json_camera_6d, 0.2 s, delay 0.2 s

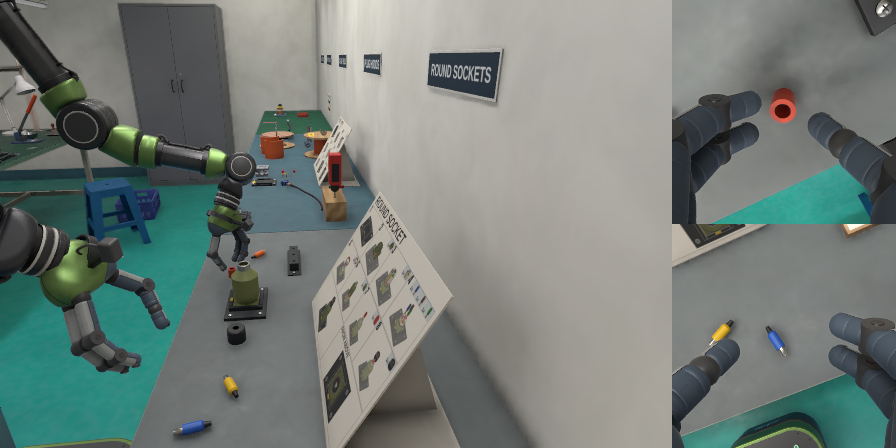R -251 148 546, 57 78 26, -19 43 -88, 58, tips 0 -38 145, 12 37 147, -12 37 147. L -270 95 1075, 2 92 40, -56 34 -75, 31, tips 0 25 146, 12 -23 147, -12 -24 147. Base. Camera 531, 0 -93 -37
{"right": {"position": [-0.251, 0.148, 0.546], "rotation": [0.802, -0.454, -0.388, -0.185, 0.428, -0.884], "gripper": 0.058, "thumb": [0.000, -0.038, 0.145], "index": [0.012, 0.037, 0.147], "middle": [-0.012, 0.037, 0.147]}, "left": {"position": [-0.270, 0.095, 1.075], "rotation": [0.827, 0.206, -0.523, -0.562, 0.341, -0.754], "gripper": 0.031, "thumb": [0.000, 0.025, 0.146], "index": [0.012, -0.023, 0.147], "middle": [-0.012, -0.024, 0.147]}, "base": [0.000, 0.000, 0.000]}

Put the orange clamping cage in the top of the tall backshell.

{"right": {"position": [-0.251, 0.148, 0.546], "rotation": [0.803, -0.454, -0.387, -0.185, 0.428, -0.885], "gripper": 0.058, "thumb": [0.000, -0.038, 0.145], "index": [0.012, 0.038, 0.147], "middle": [-0.012, 0.037, 0.147]}, "left": {"position": [-0.269, 0.112, 1.082], "rotation": [0.826, 0.206, -0.524, -0.563, 0.341, -0.753], "gripper": 0.015, "thumb": [0.000, 0.016, 0.146], "index": [0.012, -0.014, 0.147], "middle": [-0.012, -0.016, 0.147]}, "base": [0.000, 0.000, 0.000]}
